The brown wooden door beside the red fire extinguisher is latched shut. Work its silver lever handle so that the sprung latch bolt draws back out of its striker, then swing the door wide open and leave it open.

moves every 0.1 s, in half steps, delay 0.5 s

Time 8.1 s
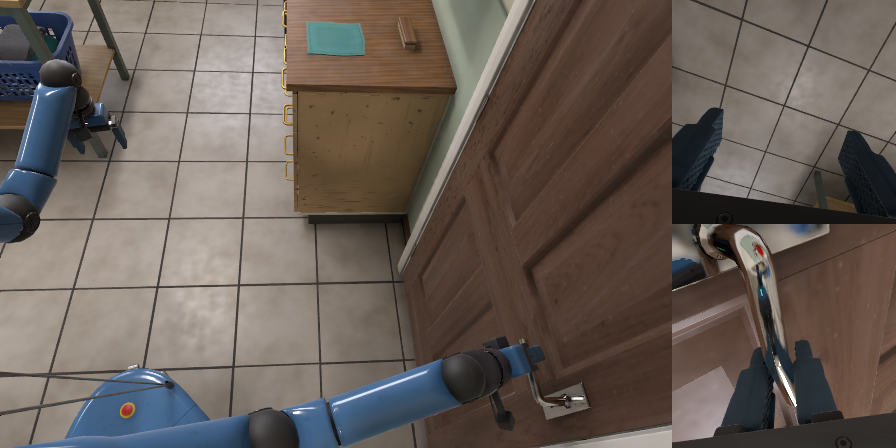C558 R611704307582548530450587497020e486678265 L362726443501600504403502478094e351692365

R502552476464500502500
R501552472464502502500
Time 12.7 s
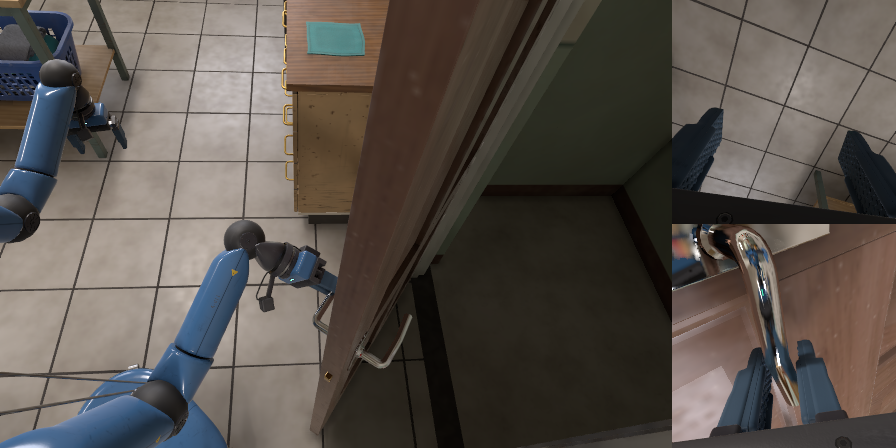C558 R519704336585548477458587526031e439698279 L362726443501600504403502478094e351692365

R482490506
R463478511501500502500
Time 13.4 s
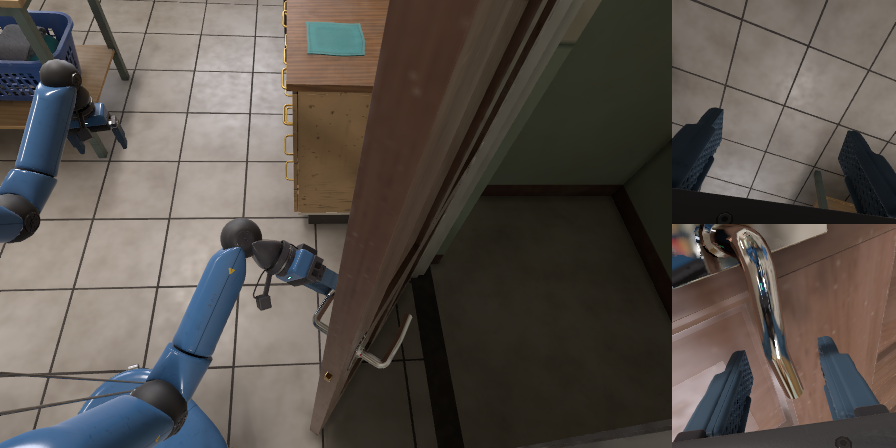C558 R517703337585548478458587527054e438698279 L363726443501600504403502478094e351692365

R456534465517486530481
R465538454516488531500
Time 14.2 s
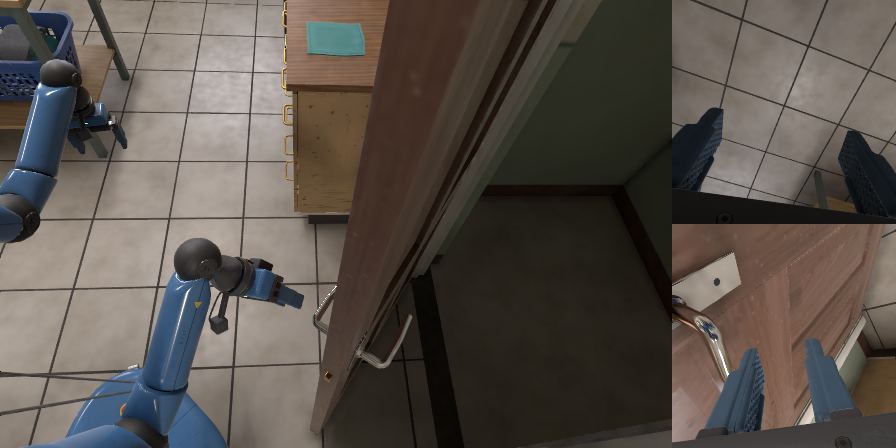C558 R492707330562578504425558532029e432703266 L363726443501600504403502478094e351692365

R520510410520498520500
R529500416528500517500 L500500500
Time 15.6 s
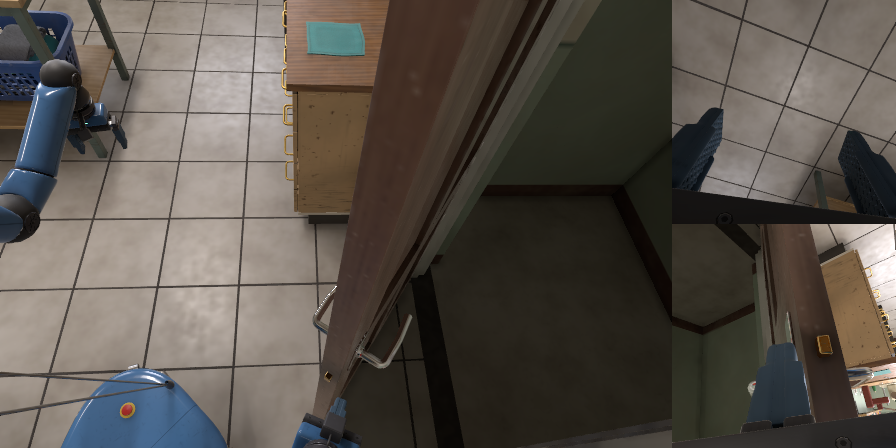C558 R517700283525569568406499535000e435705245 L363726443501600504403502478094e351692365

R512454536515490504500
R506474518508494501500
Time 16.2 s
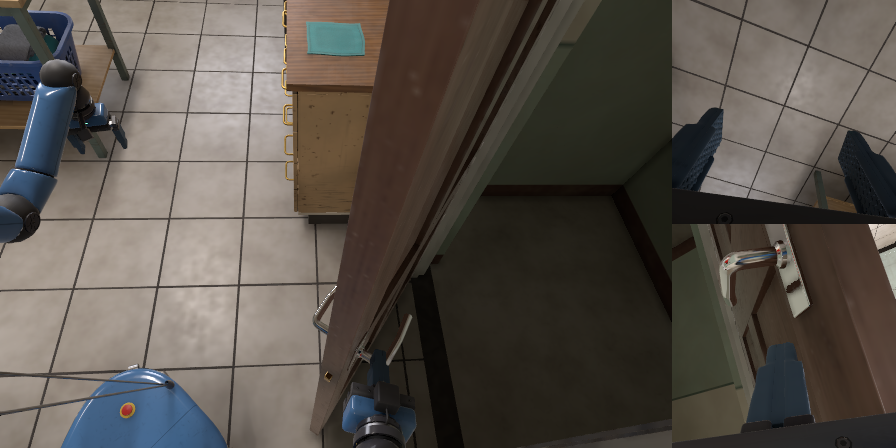C558 R530677299510545589403486518000e459699245 L363726443501600504403502478094e351692365

R480498513503494500500
R467498520503492500500
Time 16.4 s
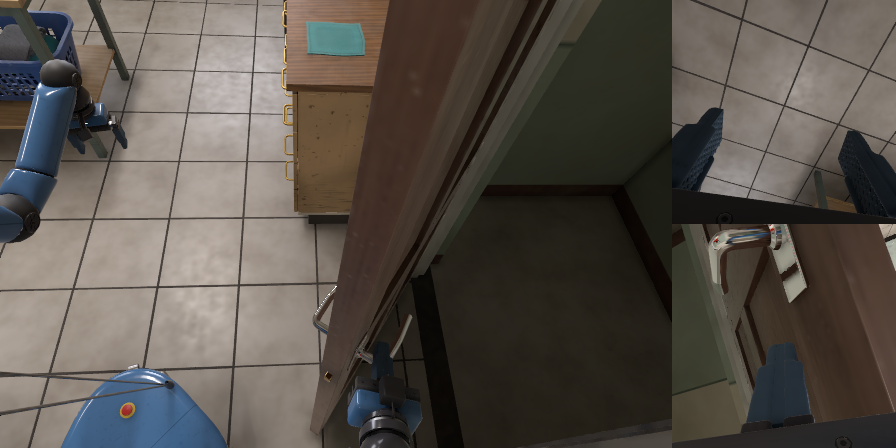C558 R530675301508543590402486516000e462698246 L363726443501600504403502478094e351692365

R458496524503490500500
R447496530500492500500
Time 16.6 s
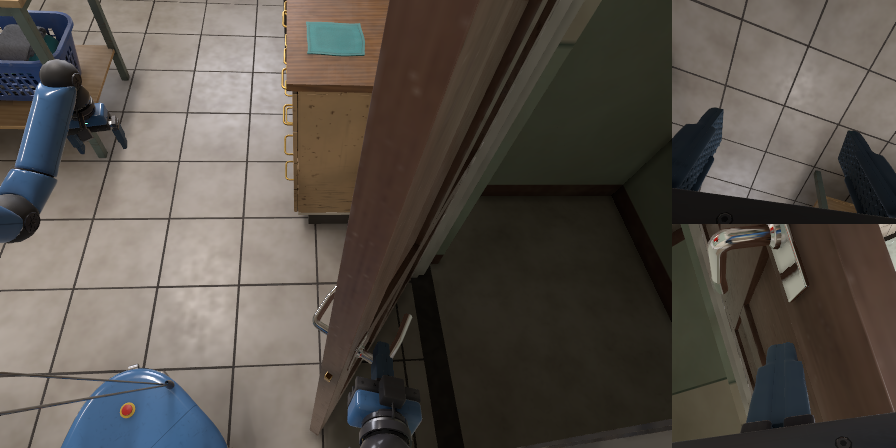C558 R530675300508543590402486516000e462698246 L363726443501600504403502478094e351692365

R433498538499494498500
R421498547498494497500
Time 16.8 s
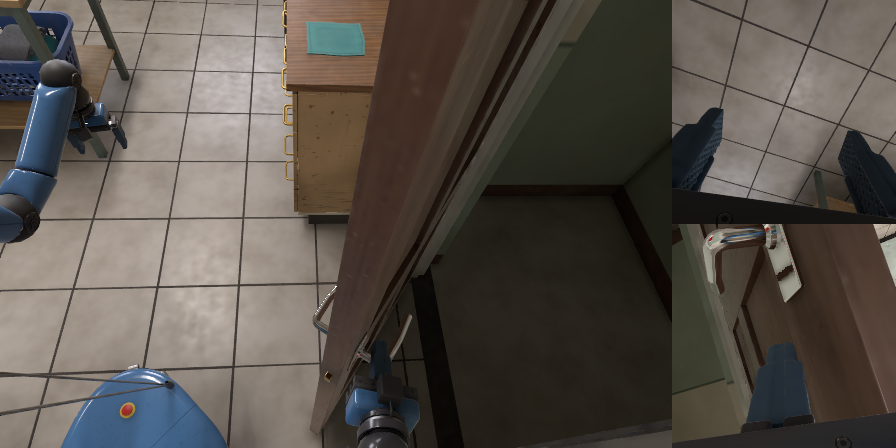C558 R529675301507543590402486514000e461698246 L363726443501600504403502478094e351692365

R413496553496492498500
R412496559497490500500
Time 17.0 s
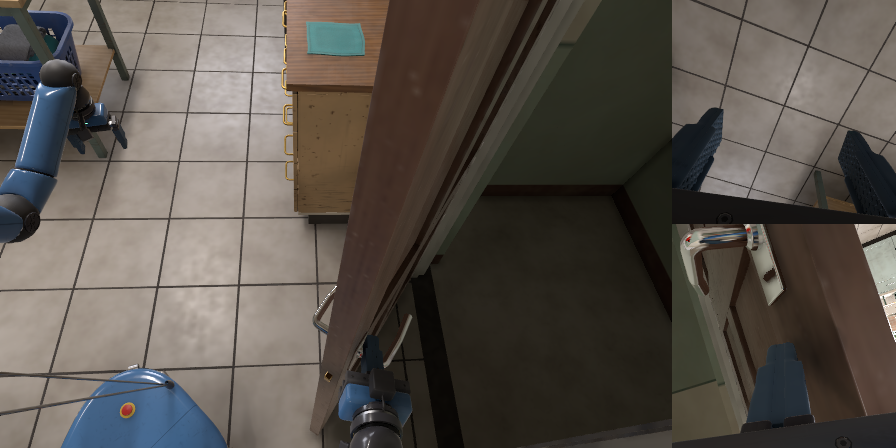C558 R525674304504542591402485511000e460699247 L363726443501600504403502478094e351692365

R417498560498488501500 L500500500
R421500562497488502500
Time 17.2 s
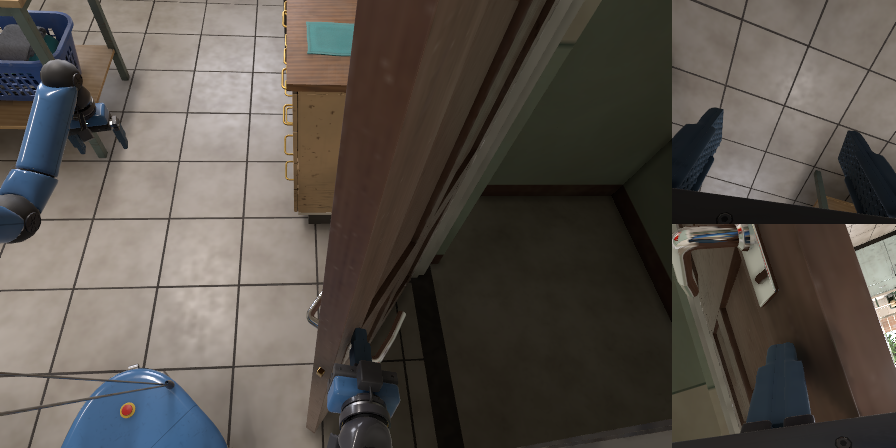C558 R521674306502542591402485509000e457700247 L363726443501600504402502478094e351692365

R424500562496488501500
R425500567497486502500
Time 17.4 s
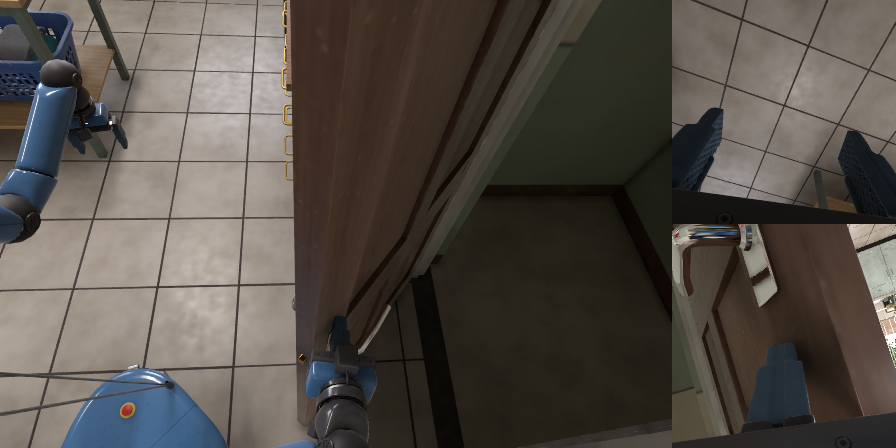C558 R510674312501543590401487507000e452701249 L363726443501600504403502478094e351692365

R426500568497486502500
R427500570498486501500
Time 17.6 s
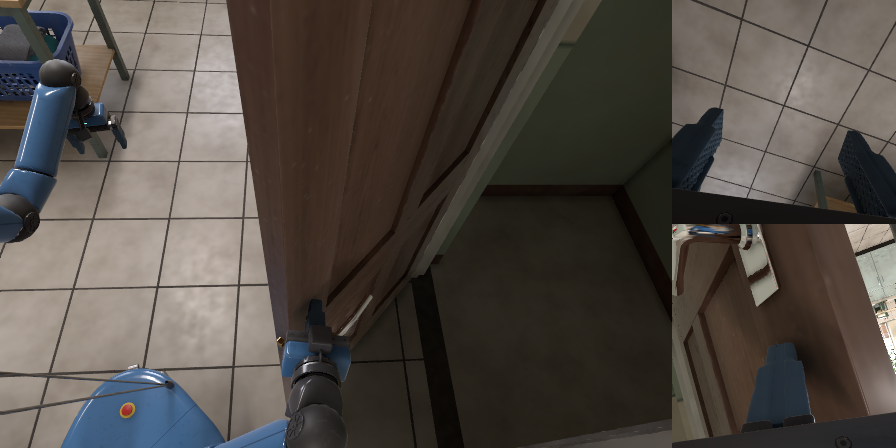C558 R500674319497544590401487503000e447703251 L362726443501600504403502478094e351692365

R430498573501488502500
R431498575501488502500
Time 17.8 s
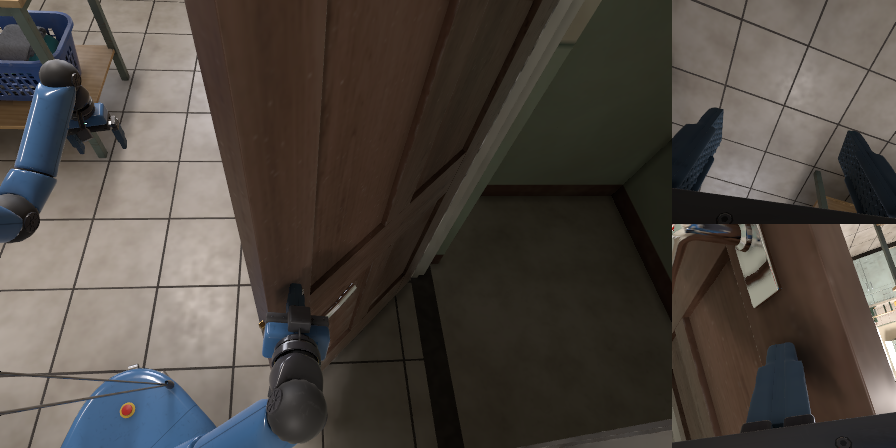C558 R492674326493545589401486499000e444703252 L362726443501600504403502478094e351692365

R434498575501490502500
R438498577502492503500
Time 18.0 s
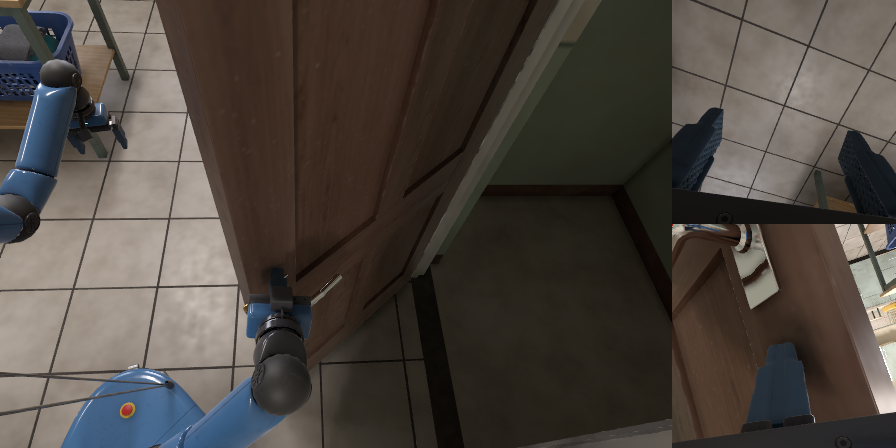C558 R484674334488546588401485494000e442704254 L363726443501600504402502478094e351692365

R440498580504494502500
R443498583507496502500
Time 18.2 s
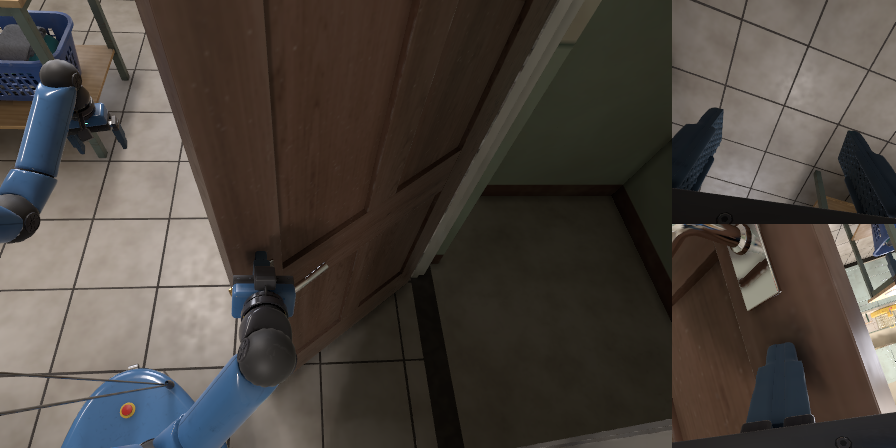C558 R476674342484547587402485490000e441704256 L362726443501600504403502478094e351692365

R445496584510498503500
R449496586511500502500
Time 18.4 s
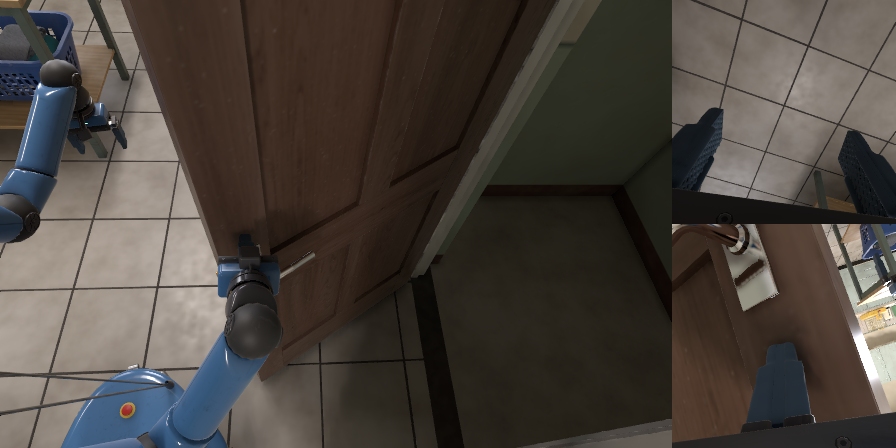C558 R468674350480547586402484485000e440703259 L362726443501600504403502478094e351692365

R452496586511502502500
R456496588511502502500
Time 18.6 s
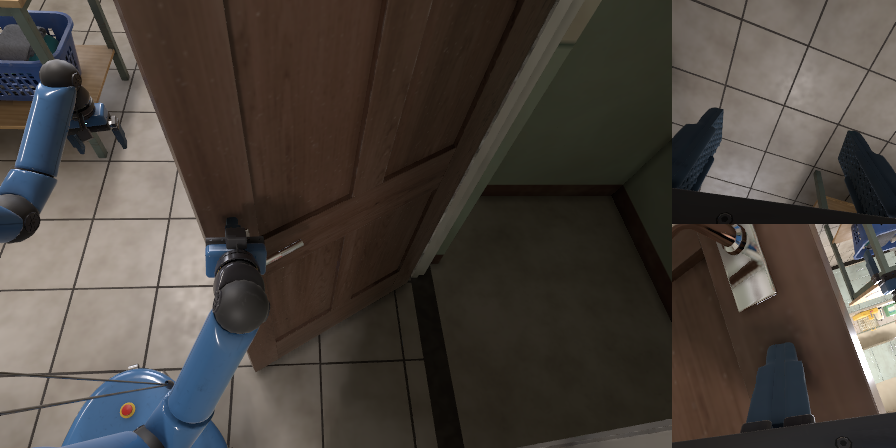C558 R461674359477546586403483483000e439703263 L362726443501600504403502478094e351692365

R459498591513504500500
R463498593513506500500
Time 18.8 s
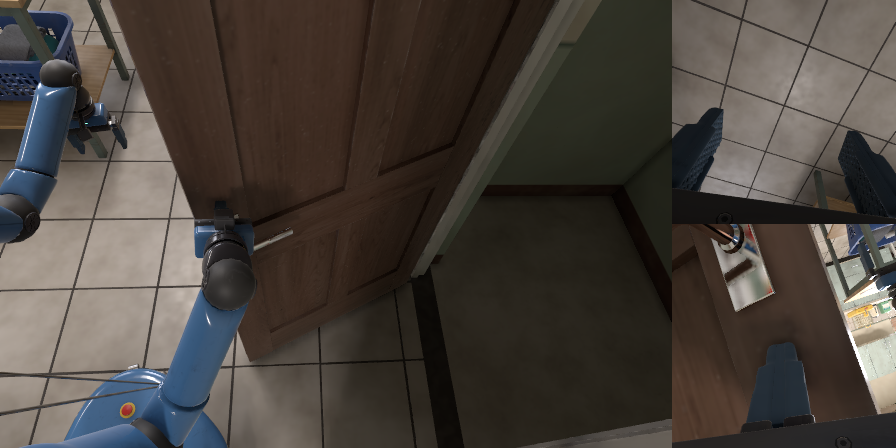C558 R455674368475543587403483481000e438702266 L363726443501600504403502478094e351692365

R465498594512506499500
R468498594512508499500
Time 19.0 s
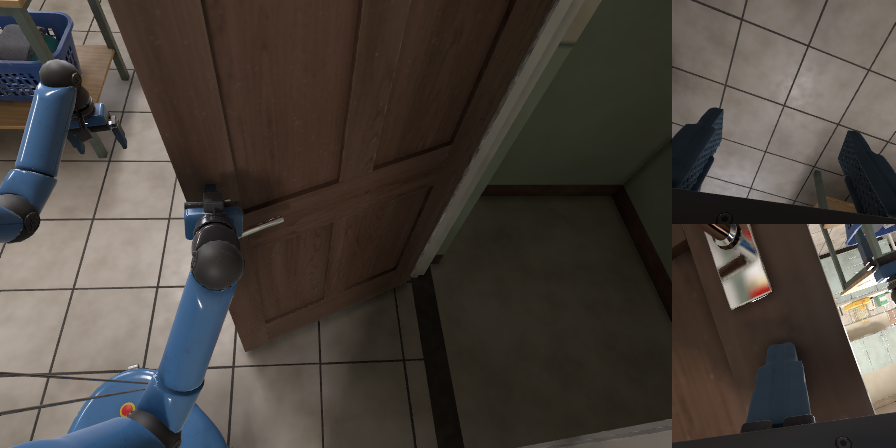C558 R449674378475539588403483480000e437702269 L362726443501600504403502478094e351692365

R471500594512508499500
R475500589509506498500
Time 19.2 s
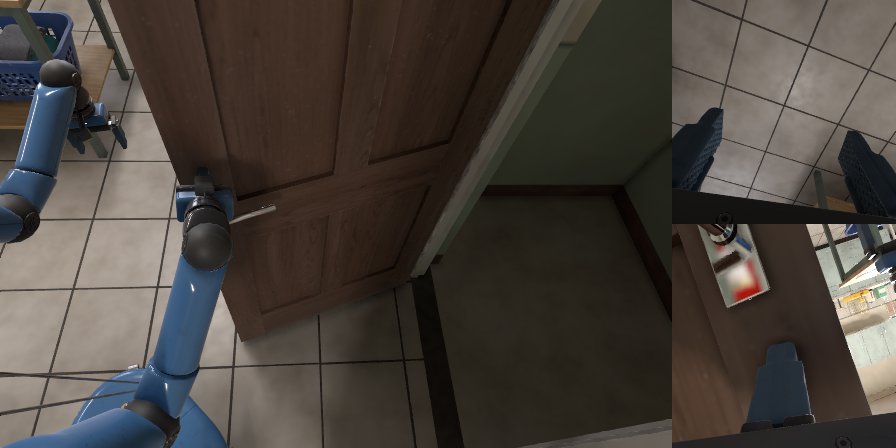C558 R444673387476536590403484480000e436701273 L362726443501600504403502478094e351692365

R478500584509506498500
R485500576506506498500
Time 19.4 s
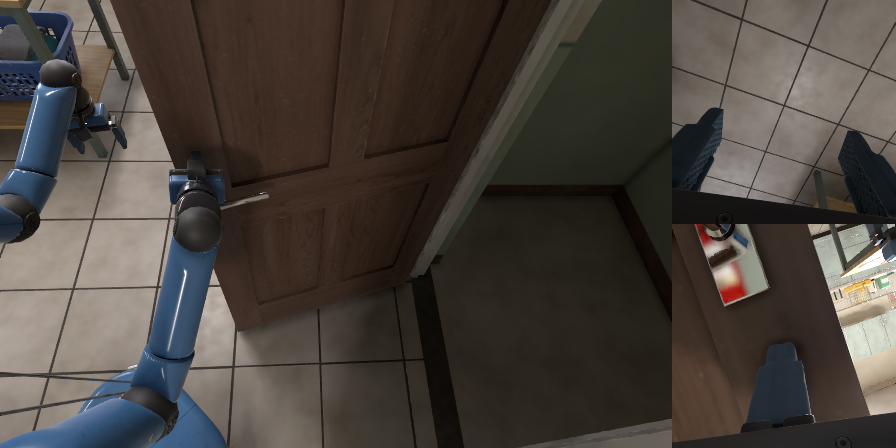C558 R439673398478531592403484482000e434699278 L362726443501600504403502478094e351692365

R487500570504506499500
R491498564504506499500
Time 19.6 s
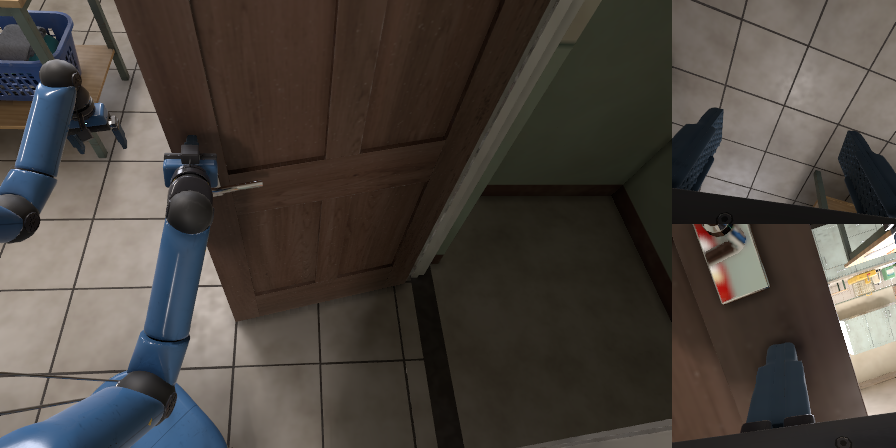C558 R436673408480527594402486484000e433697283 L362726443501600504403502478094e351692365

R495498556502504499500
R497498550499504498500
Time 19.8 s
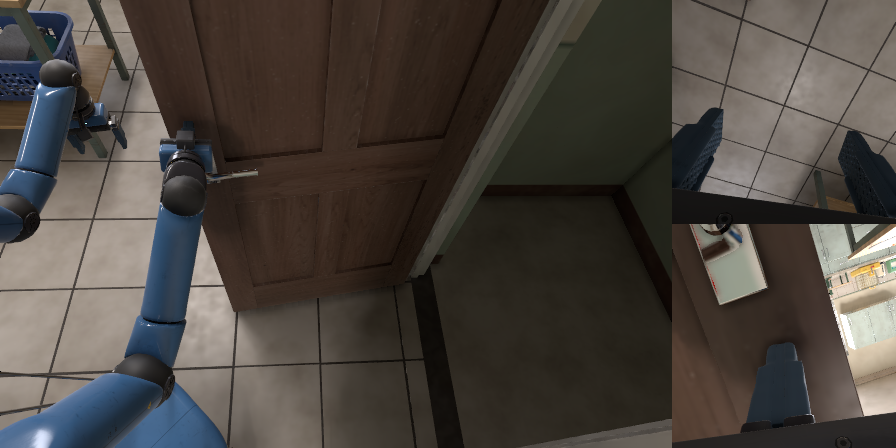C558 R432673418482525595402487485000e432694289 L362726443501600504403502478094e351692365

R500498543
R499498536
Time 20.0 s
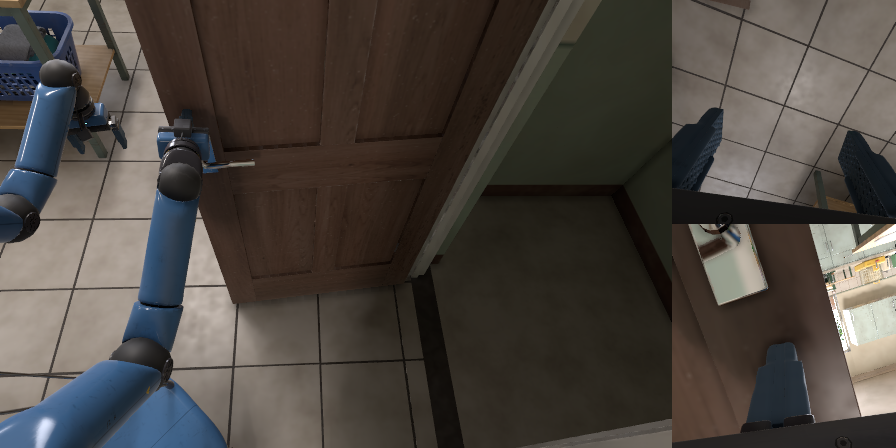C558 R430673426484523596402488487000e431691295 L362726443501600504403502478094e351692365

R499498528500502500500
R500498520
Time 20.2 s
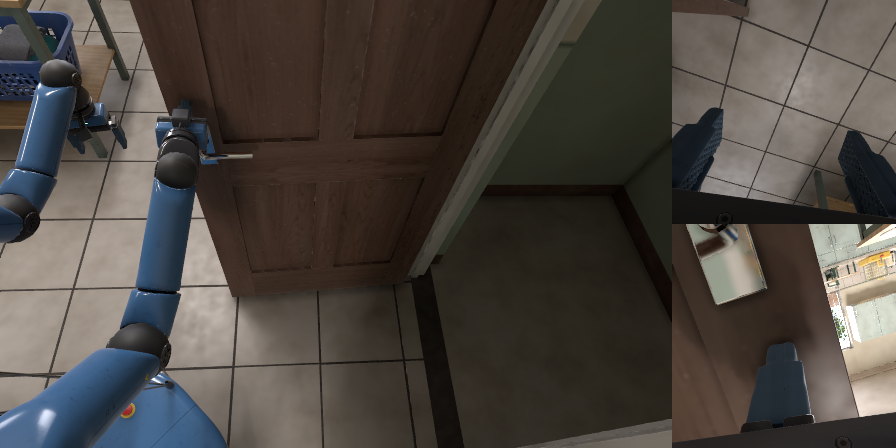C558 R429673433486521597401488488000e430687300 L362726443501600504403502478094e351692365

R500498513499502498500
R499498506
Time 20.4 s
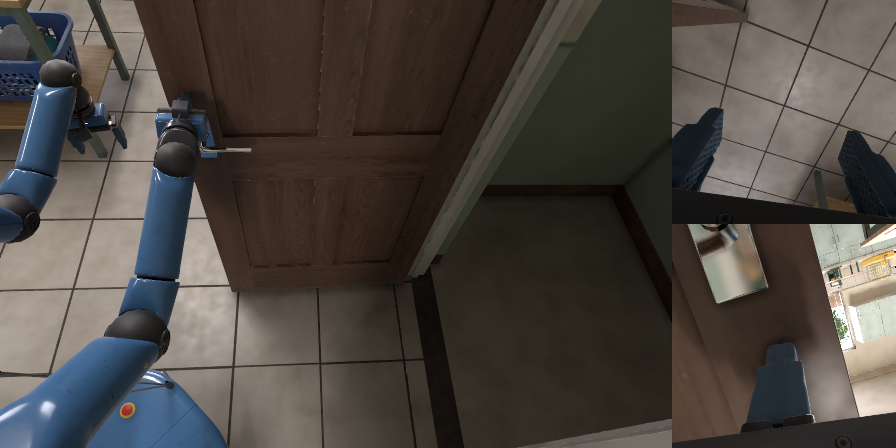C558 R428673438487522597401488489000e429684304 L362726443501600504403502478094e351692365

hold
hold
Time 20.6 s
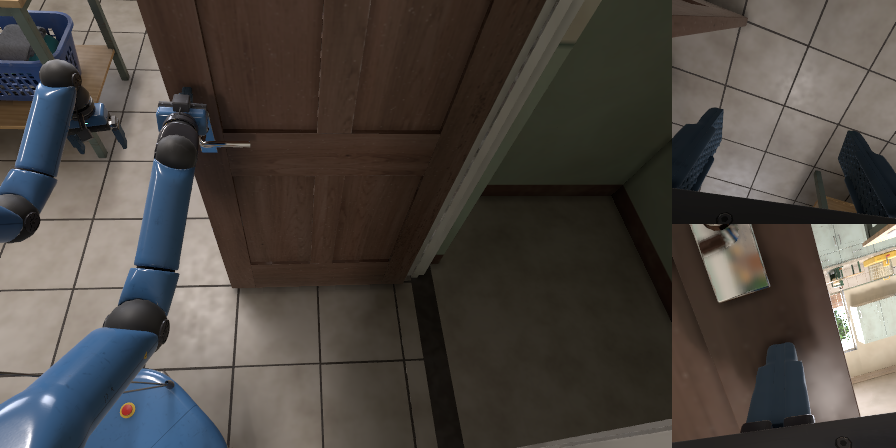C558 R428673442487522597401488490000e429681308 L362726443501600504403502478094e351692365

R502498483500500500510
R504496462500500500540
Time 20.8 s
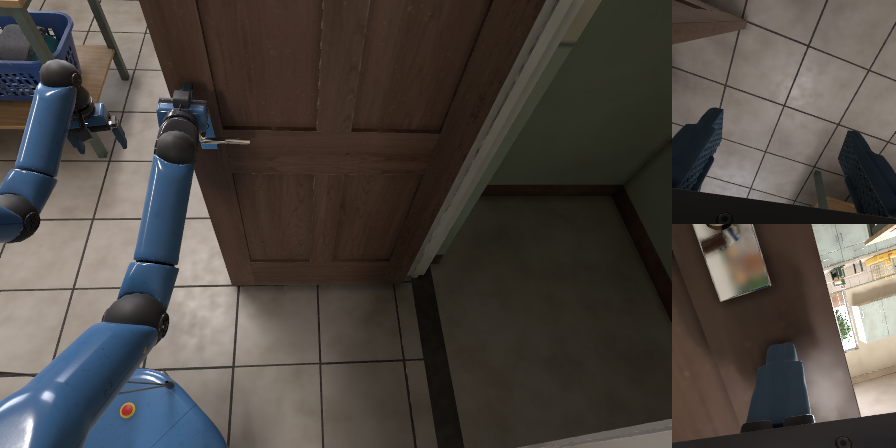C558 R428673444488522597401489490000e429679310 L362726443501600504403502478094e351692365

R504492439500500500540
R505490424501500502540
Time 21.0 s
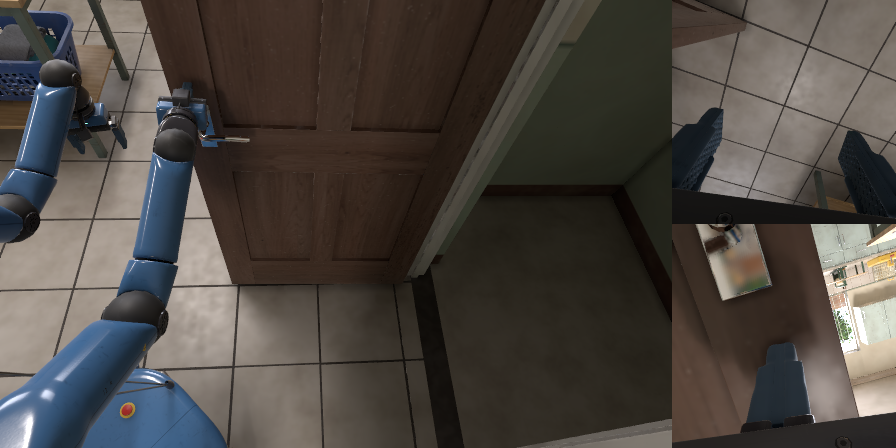C558 R428673445489523597401489491000e429678310 L362726443501600504403502478094e351692365

R507490417501500502540
R507490417500500500540
